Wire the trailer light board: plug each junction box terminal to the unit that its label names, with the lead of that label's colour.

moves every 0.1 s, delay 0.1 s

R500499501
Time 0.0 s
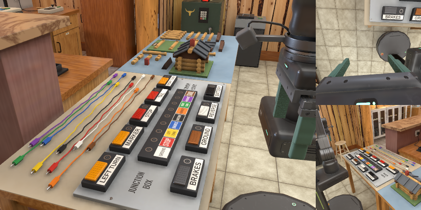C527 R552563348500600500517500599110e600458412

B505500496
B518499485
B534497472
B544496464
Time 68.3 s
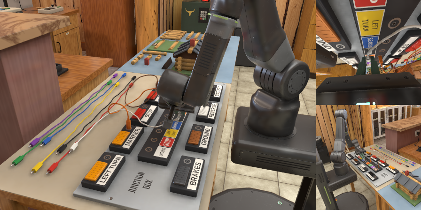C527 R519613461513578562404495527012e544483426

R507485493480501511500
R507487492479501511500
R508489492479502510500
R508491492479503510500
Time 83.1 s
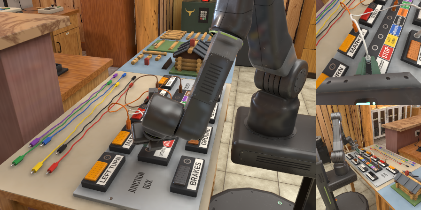C527 R493618419485576563597500522014e542494403

hold
R501504500
R501509500
R501511501
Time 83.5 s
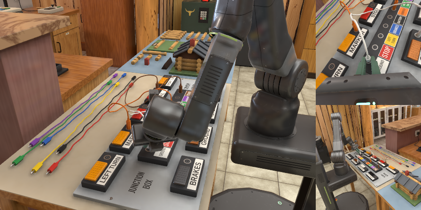C527 R493619419485576563597500523014e541495402

R501510501
R501509501
hold
R501502501
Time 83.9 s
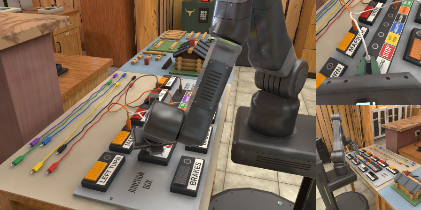C527 R493620419485575564597500523014e540496401

R501499501
R502498501
hold
hold
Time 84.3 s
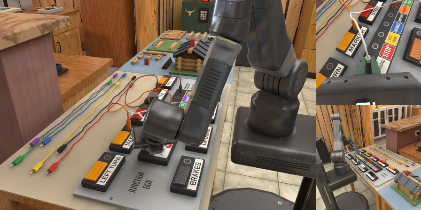C527 R493620419485577563597500523014e540495402

R502498500500501500510
R502498500500501500508
hold
hold
hold
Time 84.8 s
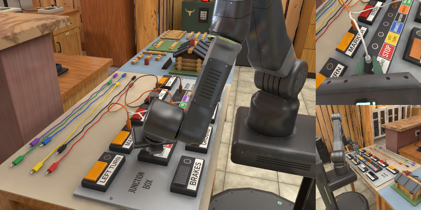C527 R493620419485576563598500522022e540495402

hold
R501495498
R502487494
R503477490
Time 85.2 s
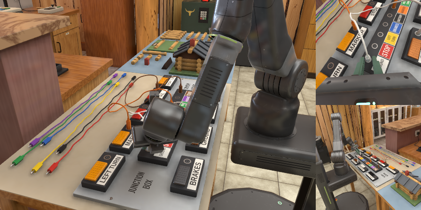C527 R493617417486576563598500522022e542494402

R503467489
R501460498501498498500
R497458514501496495500
R493464532502491490500
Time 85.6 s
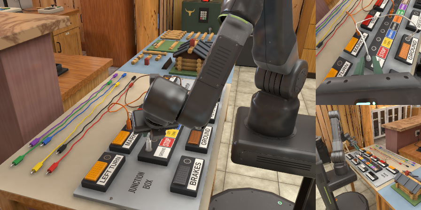C527 R493601417486577563597497525022e550486410

R489476545504484483500
R488487550506480478500
R488493549506479477500
R489495547505478476500
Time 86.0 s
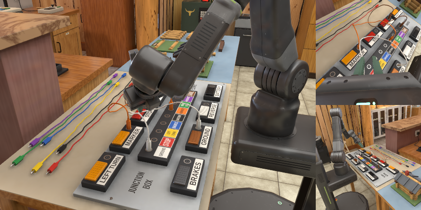C527 R488594435491575565584471545022e550482419

R489496547504478475500
R489497547503478475500
R490498547503478475500
R490498547503478475500
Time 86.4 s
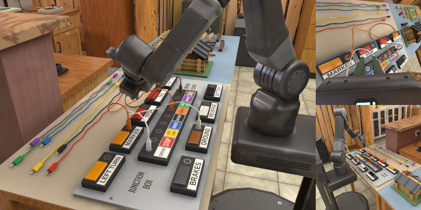C527 R483593457498574568544440567022e544482430

R489499546502479475500
R489499546501479475500
R490500546501479475500
R490500547501479474500
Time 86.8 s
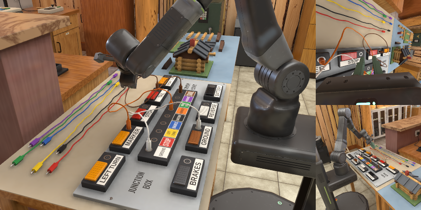C527 R477593478504572569496431572022e537484438

R490501547500479474500
R489503546499479474500
R490504545499480474500
R491506545499480474500
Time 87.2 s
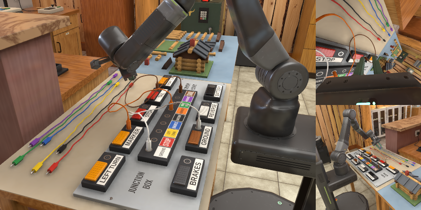C527 R473594495510570571454440565022e531488446

R491507546498480474500
R491509545497480474500
R491512544496481473500
R491518544496482474500
